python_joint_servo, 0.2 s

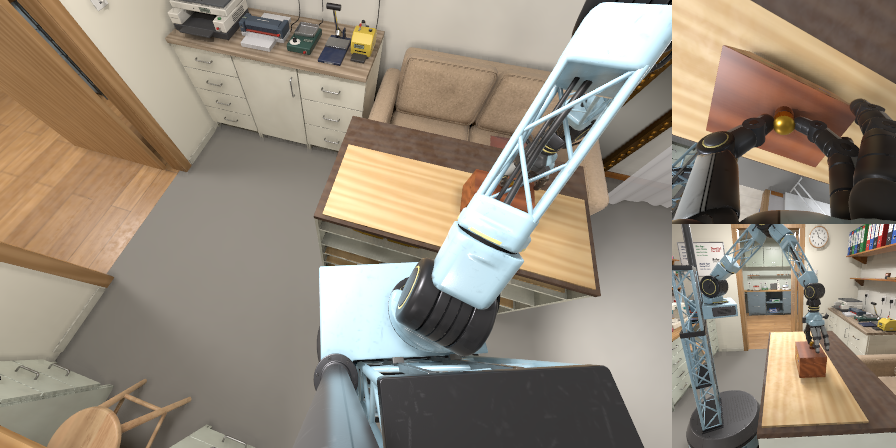R joints 31 44 -20 104 24 36 23, 519 -475 169, 0 0 -100, 3 -100 0, 23, tips 0 -24 175, 30 94 176, 0 22 178, -30 94 176. Torso joints 662. Camera 1 200 952, 43 -2 -90, -5 -100 0
arm.servo_j([0.540, 0.766, -0.350, 1.815, 0.420, 0.631, 0.396])
arm.gripper.move(0.023)
arm.move_thumb(0.000, -0.024, 0.175)
arm.move_index(0.030, 0.094, 0.176)
arm.move_middle(0.000, 0.022, 0.178)
arm.move_ring(-0.030, 0.094, 0.176)
torso.move(0.662)

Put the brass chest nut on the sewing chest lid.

arm.servo_j([0.451, 0.794, -0.467, 1.814, 0.551, 0.663, 0.778])
arm.gripper.move(0.008)
arm.move_thumb(0.000, -0.019, 0.173)
arm.move_middle(0.000, 0.012, 0.175)
